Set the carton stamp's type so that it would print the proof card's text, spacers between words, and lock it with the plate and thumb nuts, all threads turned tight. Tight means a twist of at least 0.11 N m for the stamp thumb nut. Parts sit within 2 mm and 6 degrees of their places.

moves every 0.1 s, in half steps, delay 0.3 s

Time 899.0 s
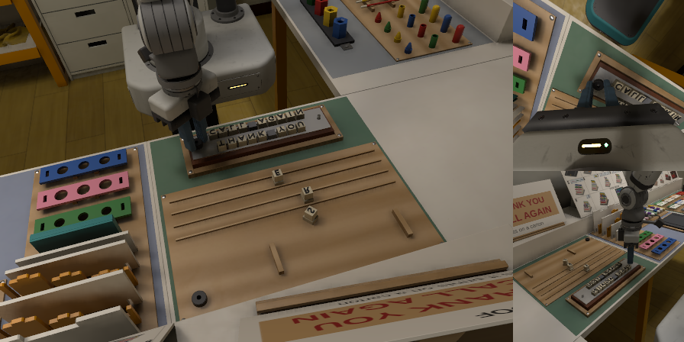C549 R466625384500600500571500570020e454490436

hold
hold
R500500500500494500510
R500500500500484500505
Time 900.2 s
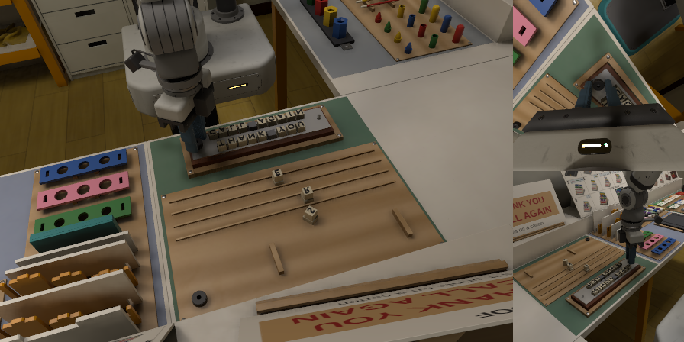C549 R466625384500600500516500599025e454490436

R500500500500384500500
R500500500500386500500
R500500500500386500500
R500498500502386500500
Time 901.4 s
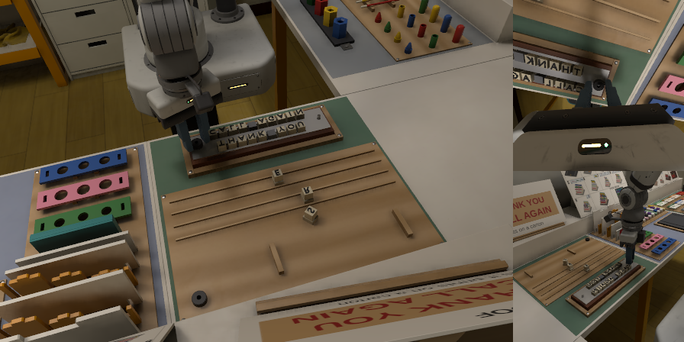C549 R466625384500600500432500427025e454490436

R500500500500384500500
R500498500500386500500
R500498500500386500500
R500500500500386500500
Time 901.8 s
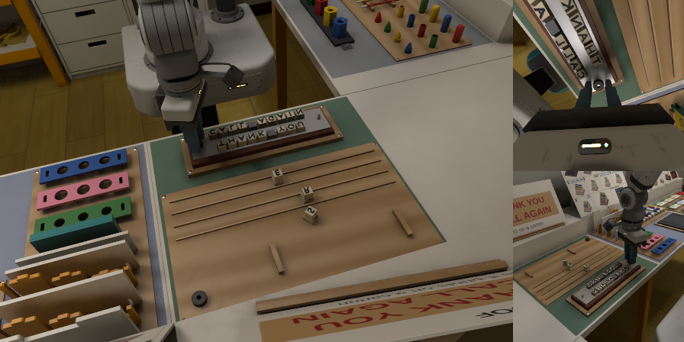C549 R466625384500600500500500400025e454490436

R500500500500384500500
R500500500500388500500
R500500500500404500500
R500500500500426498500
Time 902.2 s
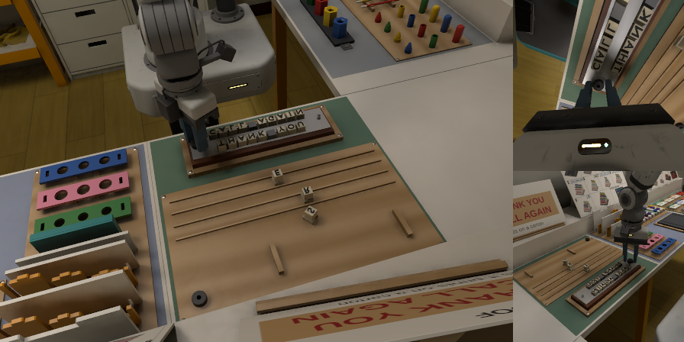C549 R466625384500600500575500433025e454490436

R498500500500460498500
R498498500500486500500
hold
hold
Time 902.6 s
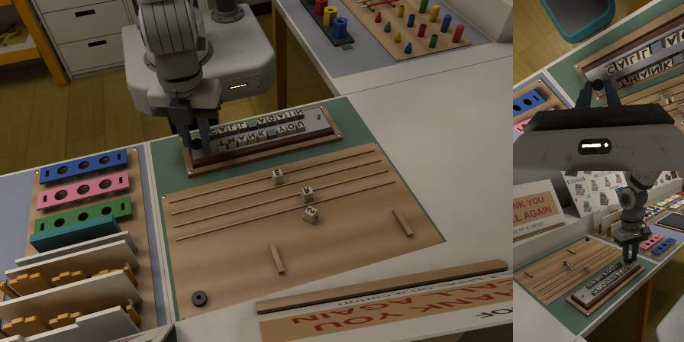C549 R466625384501600500600499491025e454491436

R500500500500506500475
R500500500500516500500
R500500500500542500500
R500500500500570500500
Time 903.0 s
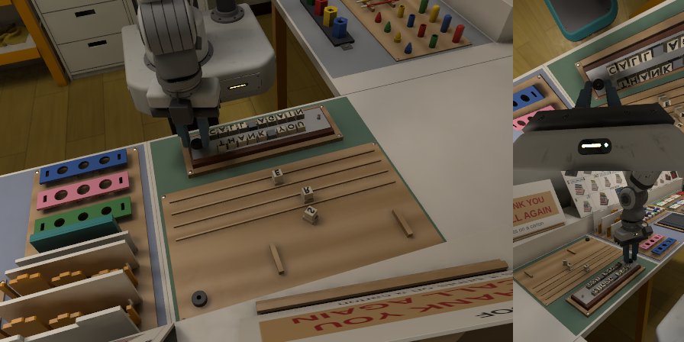C549 R466625384500600500600500493025e454490436

R500500500500592500500
R500500500500606500500
R502500500500614500500
R502500500500616500500
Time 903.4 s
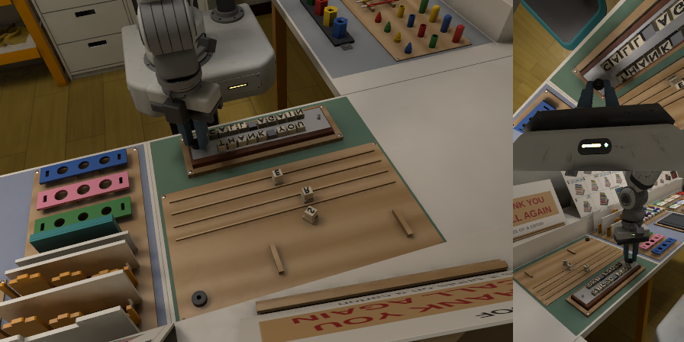C549 R466625384500600500586500448020e454490436

R500500500500616500500
R500500500500614500500
R500500500500614500500
R500500500500614500500
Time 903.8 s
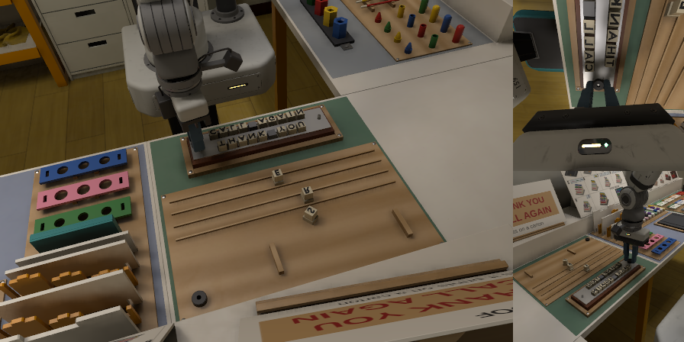C549 R466625384501600500528500404020e454490436

R500500500500616500500
R500500500500616500500
R500500500500614500500
R500500500500614500500
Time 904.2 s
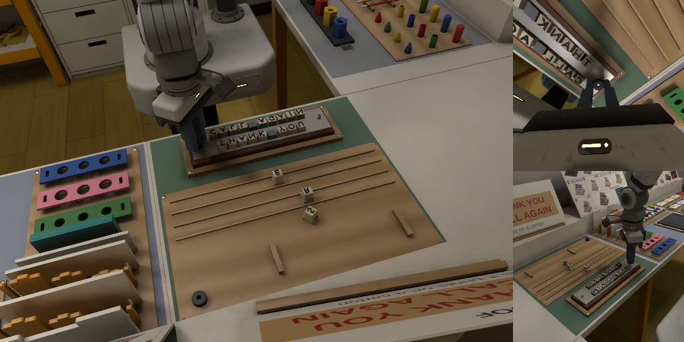C549 R466625384501600500447500415020e454490436

R500500500500616500500
R500500500500616500500
R500500500500614500500
R500500500500614500500
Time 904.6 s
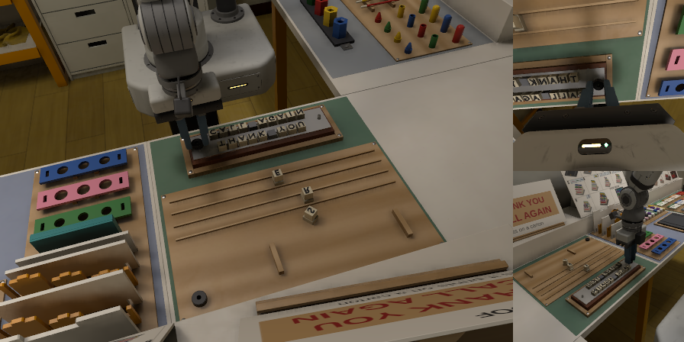C549 R466625384501600499401500484020e454490436

R500502500500616500500
R498502500500616500500
R498502500500614500500
R498502500500614500500
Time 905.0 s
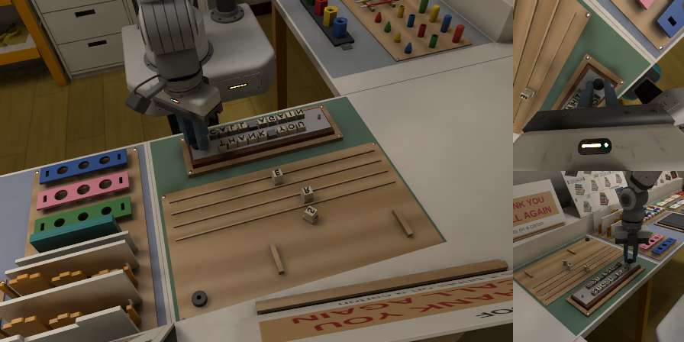C549 R466625384500600499423500564020e454490436

R500502500500616500500
R500502500500616500500
R500502500500614500500
R500502500500612500500
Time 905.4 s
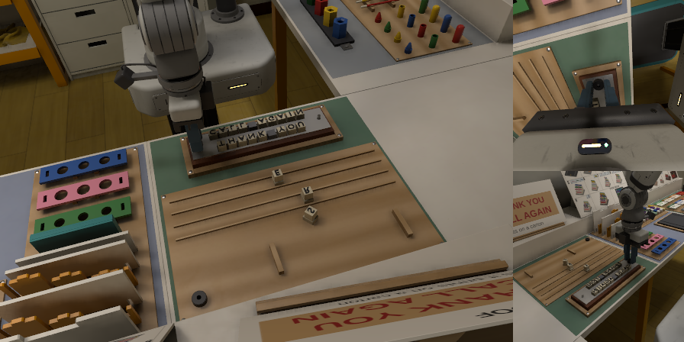C549 R466625384500600500497500600020e454490436

R500502500500596500500
R500502500500574500500
R500502500500542500500
hold
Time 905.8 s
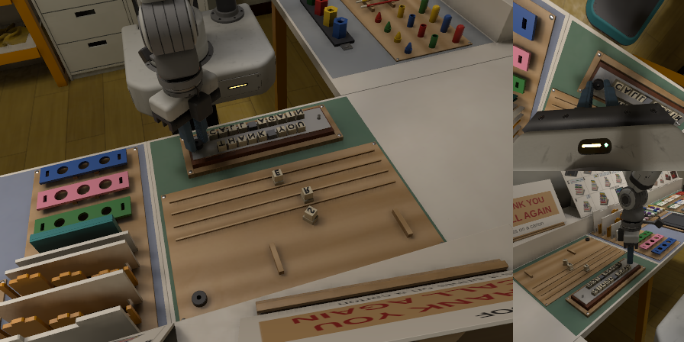C549 R466625384500600500576500565020e454491435

hold
hold
R500502500500494500510
R500502500500484500505
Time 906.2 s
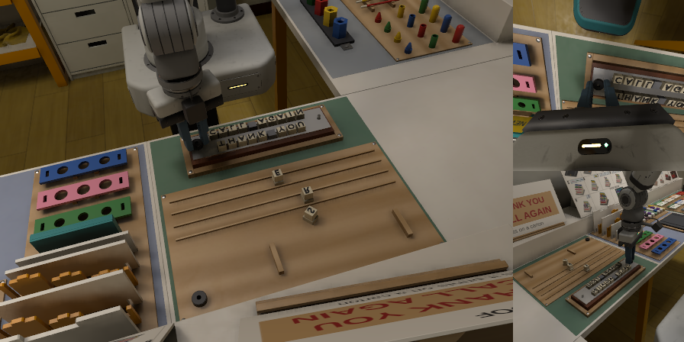C549 R466625384500600500587500549020e454491435

R500500500500458500500
R500498502500430500500
R500500500500406500500
R500500500500392498500
R500500500500388498500
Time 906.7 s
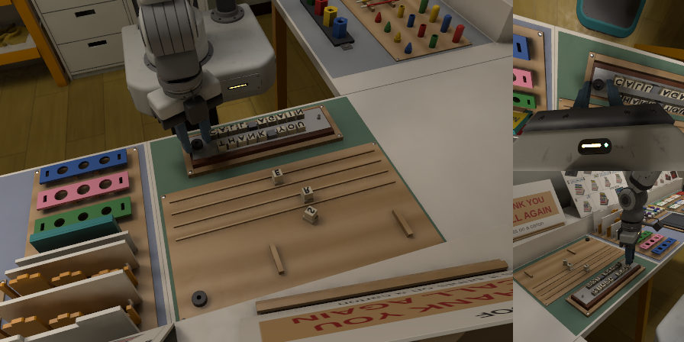C549 R466625384500600500579500561025e454491435

R500498500500386500500
R500500500500384500500
R500500500500384500500
R500500500500386500500
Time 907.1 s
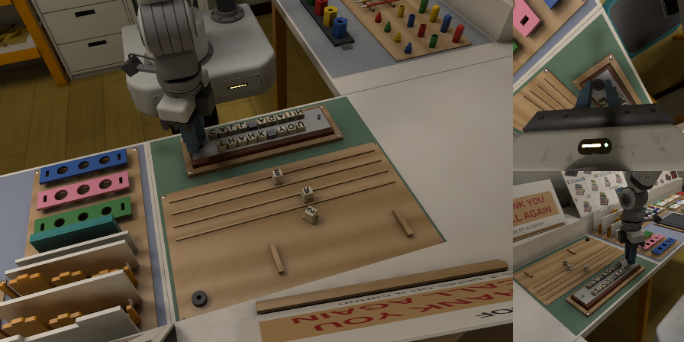C549 R466625384501600500516500599025e454491435

R500500500500386500500
R500500500500386500500
R500500502500384500500
R500498502500384500500
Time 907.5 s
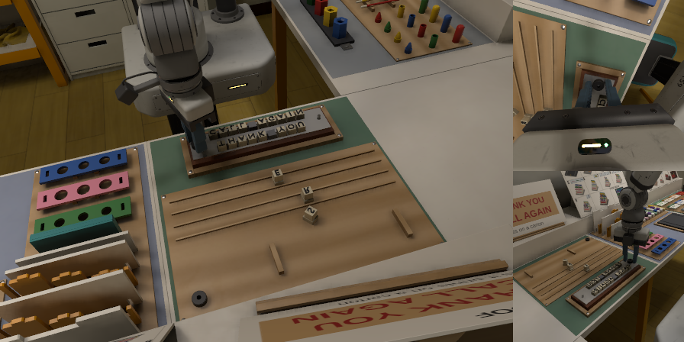C549 R466625384500600500436500577025e454491435

R500500500500386500500
R500500500500386500500
R500500500500386500500
R500500500500384500500
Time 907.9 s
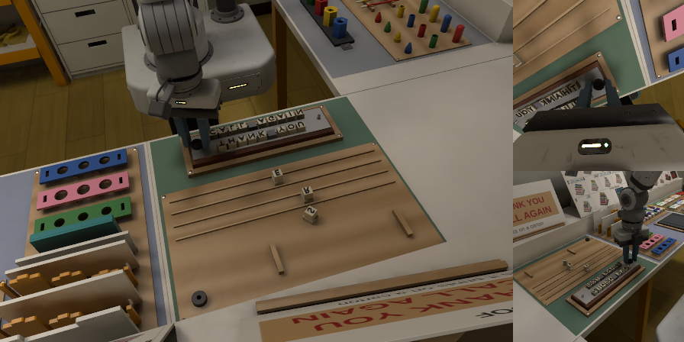C549 R466625384500600500400500492025e454490436

R500500500500384500500
R500500500500386500500
R500498500500386500500
R498498500500384500500
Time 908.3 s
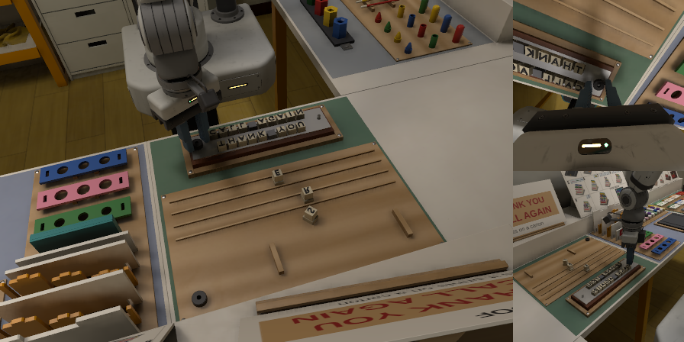C549 R466625384501600500432500427025e454491436

R500500500500384500500
R500500500498386500500
R500500500498386500500
R500500500500386500500
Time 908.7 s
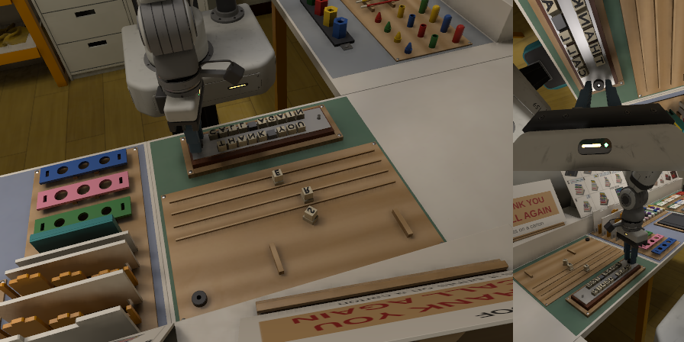C549 R466625384501600500510500401025e454491436

R500500500500388500500
R500500500500404500500
R500498500500426500500
R500500500500458500500
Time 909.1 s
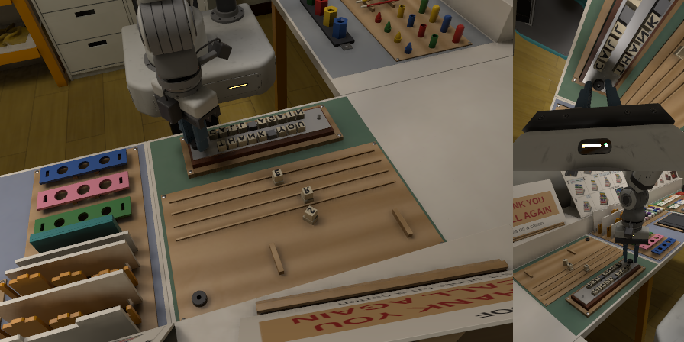C549 R466625384501600500587500450025e454491435

R500500500
hold
hold
R500500500500506500475
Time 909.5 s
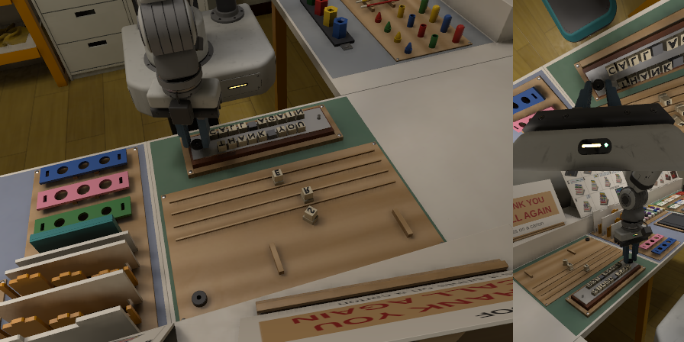C549 R466625384500600500600500493025e454491435

R500500500500516500500
R500500500500542500500
R500500500500568500500
R500500500500592500500
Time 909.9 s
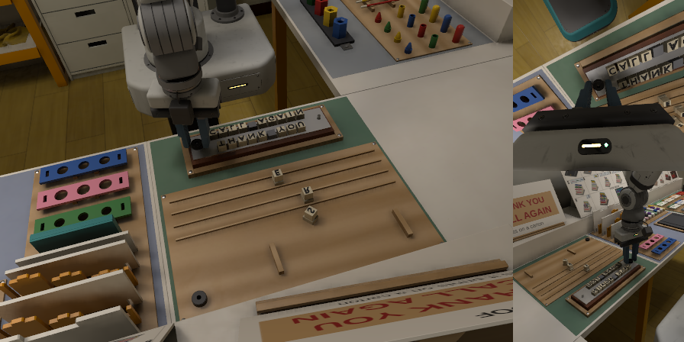C549 R466625384500600500600500492025e454491436

R500500500500608500500
R500500500500614500500
R500500500500614500500
R500500500500614500500
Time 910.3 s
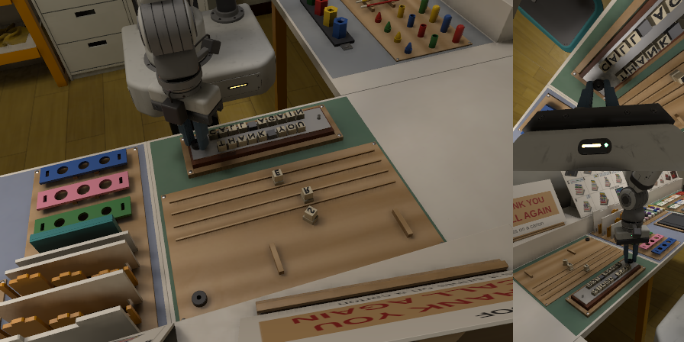C549 R466625384501600500586499448019e454491435

R500500500500616500500
R500500500500616500500
R500500502500614500500
R500500502500614500500
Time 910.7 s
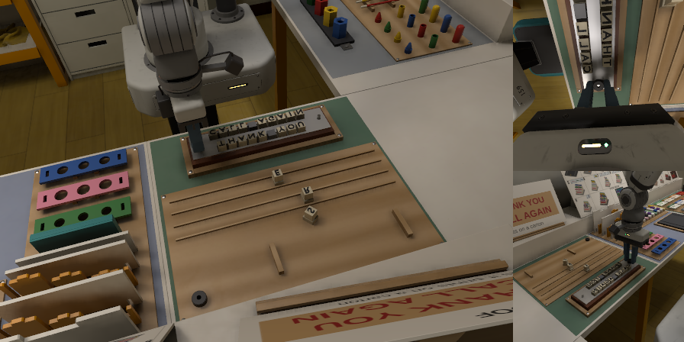C549 R466625384501600500518500402019e454491435

R500500500500616500500
R500500500500616500500
R500500500500614500500
R500500500500614500500
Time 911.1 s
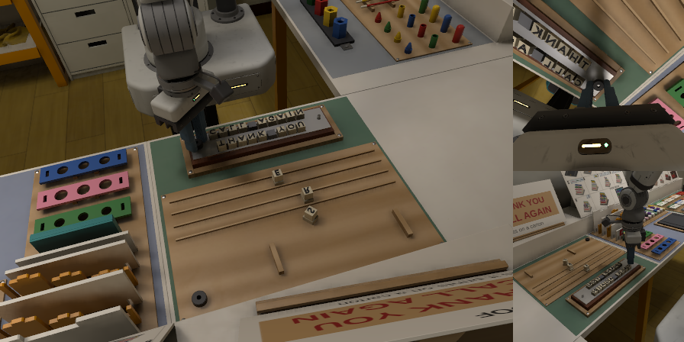C549 R466625384500600500438500421019e454490436

R500500500500616500500
R500500500500616500500
R500500500500614500500
R502500500500614500500
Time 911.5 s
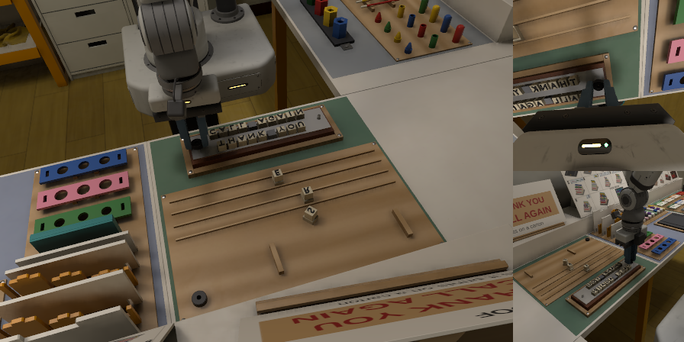C549 R466625384500600500400500495019e454491436

R502500500500616500500
R500500500500616500500
R500500500500614500500
R500500500500614500500
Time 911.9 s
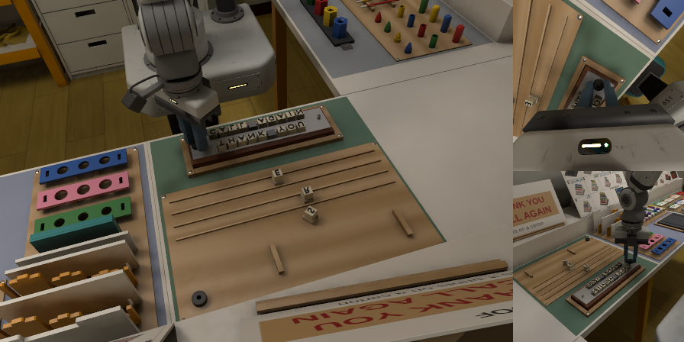C549 R466625384500600500430500571019e454491435

R500500498500616500500
R500500498500616500500
R500500500500612500500
R500500500500594500500
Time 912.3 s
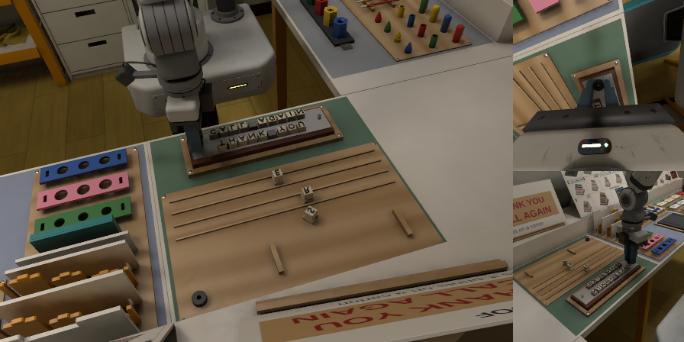C549 R466625384500600500507500600019e454491435

R498500500500572500500
R498500500500542500500
hold
R500500500500502500500
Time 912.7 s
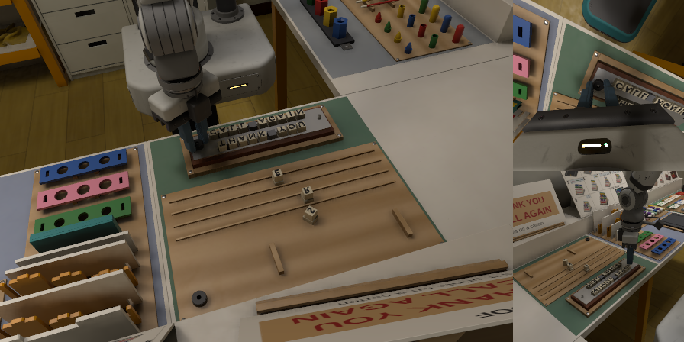C549 R466625384500600500576500565019e454491435

hold
R500500500500500500510
R500500500500494500506
R500500500500484500500
R500500500500458500500
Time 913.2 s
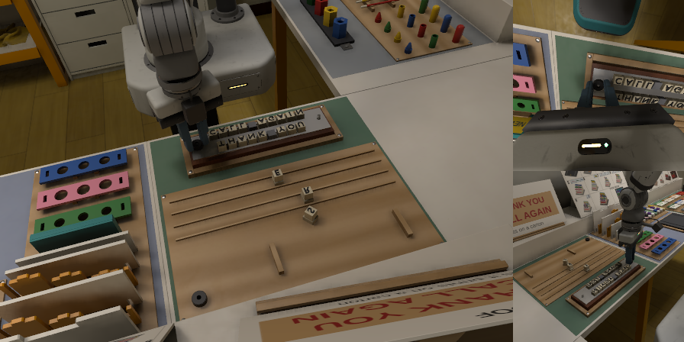C549 R466625384500600500587500549019e454491435

R500500500500432500500
R500500500500408500500
R500500500500392500500
R500500500500386500500
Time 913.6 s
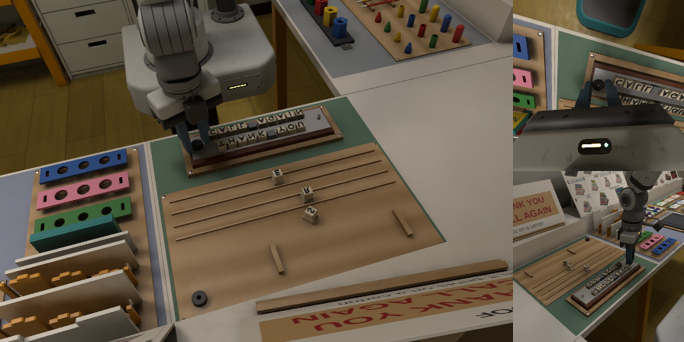C549 R466625384500600500579500562025e454491435

R500500500500386500500
R500498502500386500500
R500498502500386500500
R500500500500384500500
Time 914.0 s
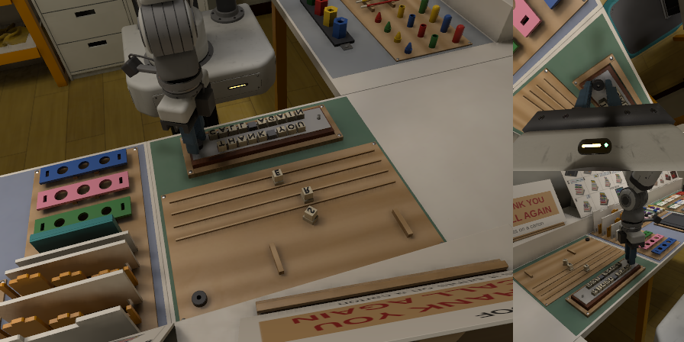C549 R466625384500600500515500599025e454491435

R500500500500384500500
R500500500500386500500
R500500500500386500500
R500500500500386500500
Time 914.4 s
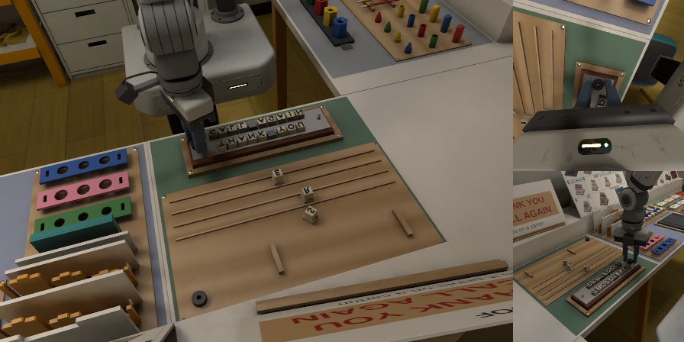C549 R466625384500600500436501577025e454491435

R500500500500386500500
R500498502500384500500
R500500500500384500500
R500500500500386500500
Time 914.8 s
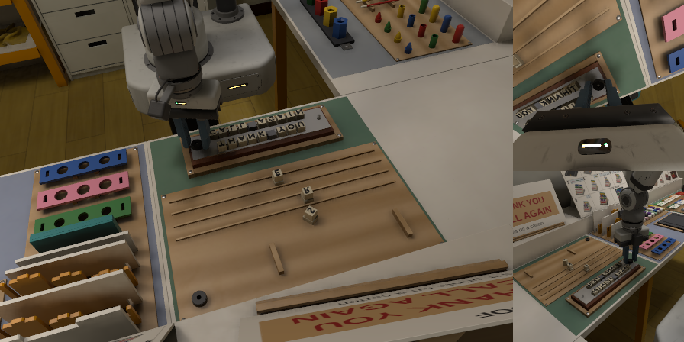C549 R466625384501600500400501503025e454491435

R500500500500386502500
R500498500500384502500
R500500500500384500500
R500500500500386500500
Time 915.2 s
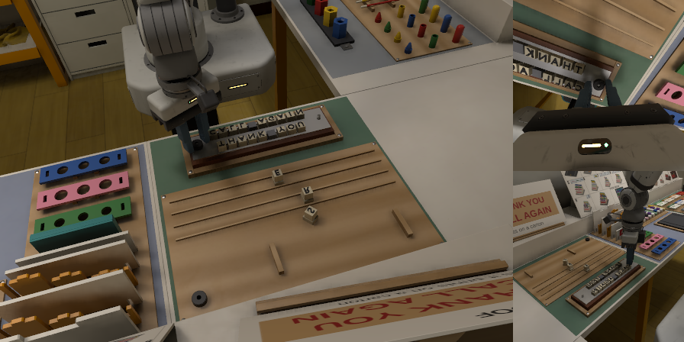C549 R466625384501600500432501427025e454491435

R500500500500386500500
R500498500500384500500
R500500500500384500500
R500500500500386500500
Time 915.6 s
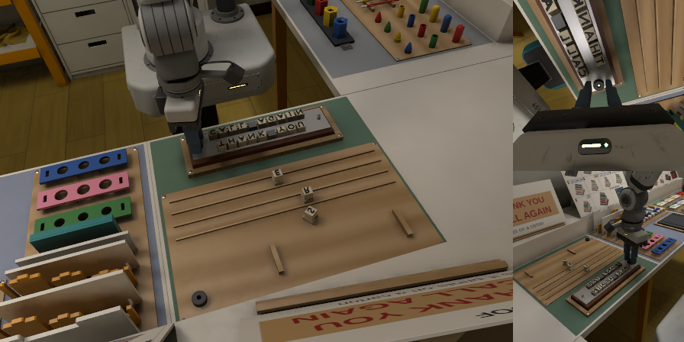C549 R466625384500600500520500402025e454491435

R500500500500390500500
R500500500500404500500
R500500500500426500500
R500500500500458500500
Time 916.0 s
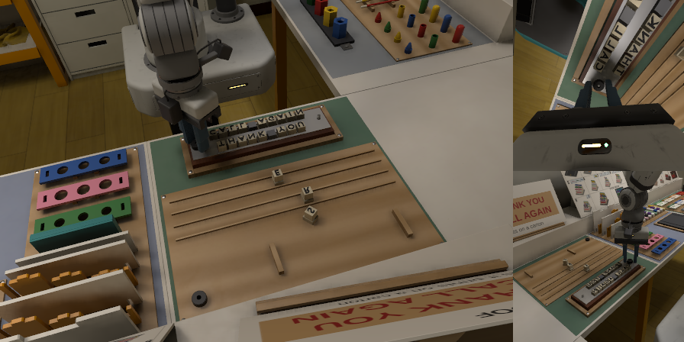C549 R466625384500600500581500442025e454491435

hold
hold
hold
R500498500500506500475
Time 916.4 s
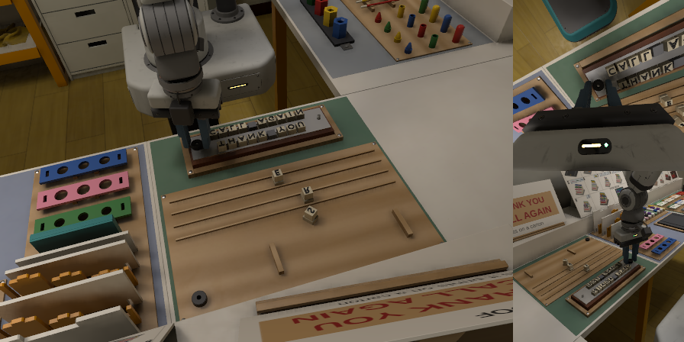C549 R466625384500600500600500493025e454491435

R500498500500516500500
R500500500500542500500
R500500500500568500500
R500500500500592500500
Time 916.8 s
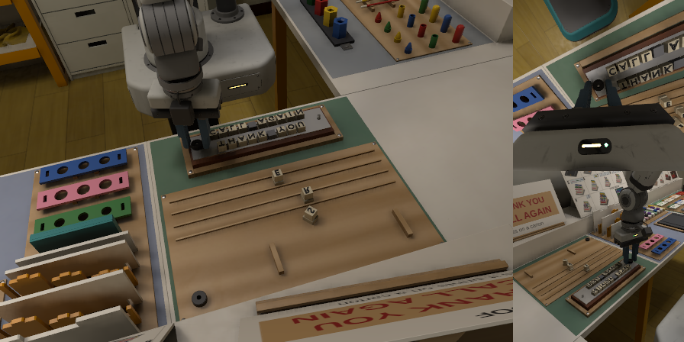C549 R466625384500600500600500490025e454491435

R500500500500608500500
R500500500500614500500
R500500500500614500500
R500500502500614500500
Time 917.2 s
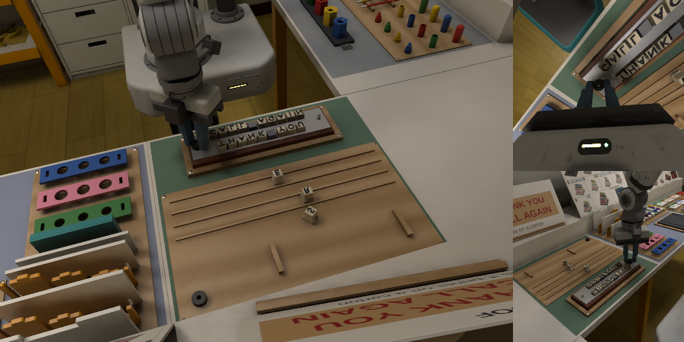C549 R466625384500600500580500440020e454491435

R500500502500614500500
R500500500500616500500
R500500500500616500500
R500500500500614500500
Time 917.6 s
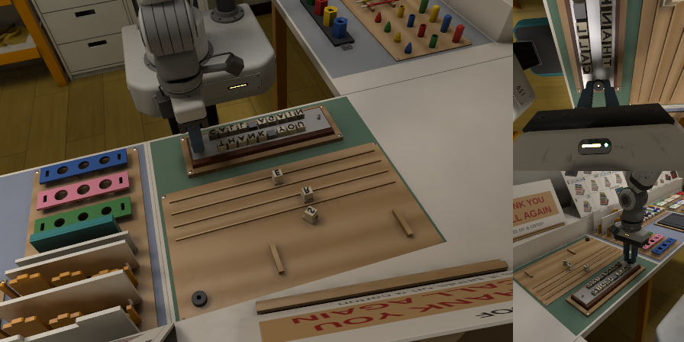C549 R466625384500600500508500400020e454491435

R500500500500614500500
R500500500500616500500
R500500500500616500500
R500500500500614500500
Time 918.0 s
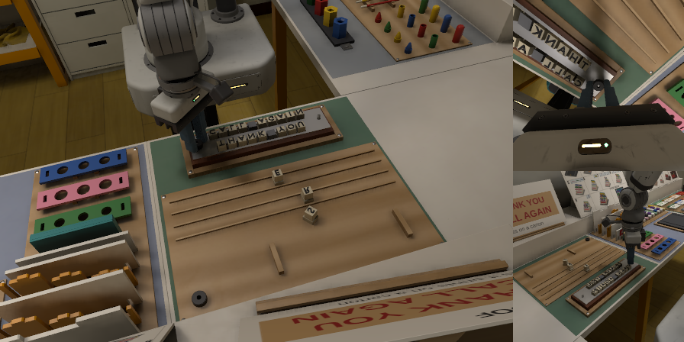C549 R466625384501600500438500421020e454491435

R502500500500614500500
R502500500500616500500
R500500500500616500500
R500500500500614500500
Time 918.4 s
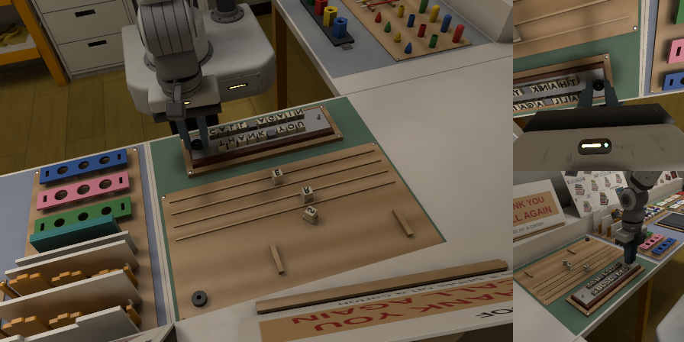C549 R466625384501600500400501495020e454491435

R500500500500614500500
R500500500500614500500
R500500500500616500500
R500500500500616500500
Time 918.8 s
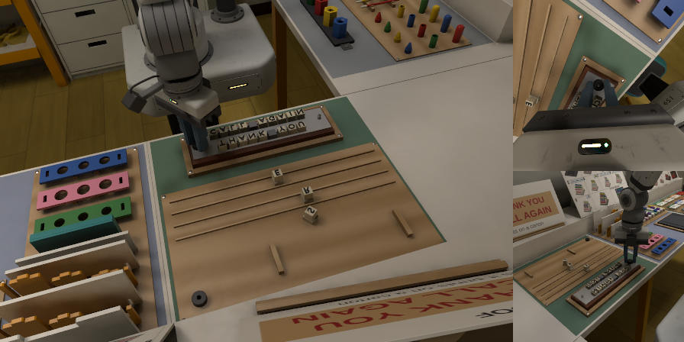C549 R466625384500600500438501578020e454491435

R500500500500614500500
R500500500500614500500
R500500500500612500500
R500500498500596500500
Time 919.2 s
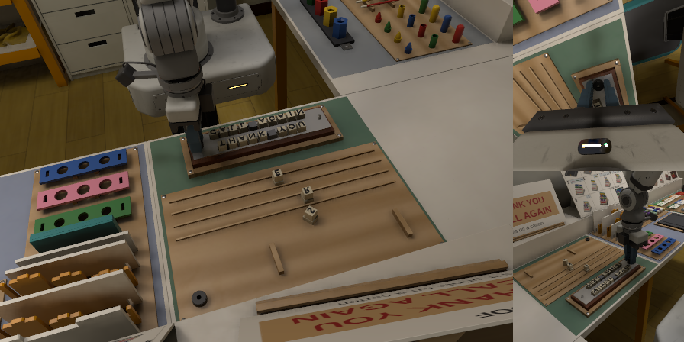C549 R466625384500600500508500600020e454491435

R500500498500574500500
R500500500500542500500
hold
hold
